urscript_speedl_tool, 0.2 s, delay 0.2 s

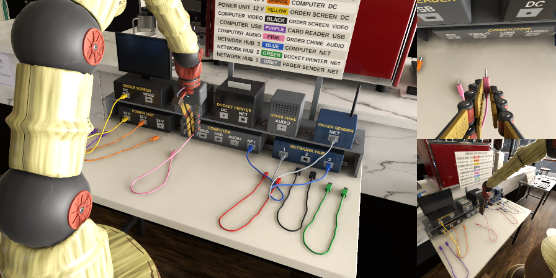R -33 569 1025, 6 98 17, 93 1 -37, 10. Base. Camera 682, 2 51 86, 100 -3 0

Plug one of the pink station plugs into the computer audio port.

speedl(in_tool([0.044, 0.199, 0.060, 0.00, 0.00, 0.00]), a=5)
rq_move(255)
set_base([0.000, 0.000, 0.00])
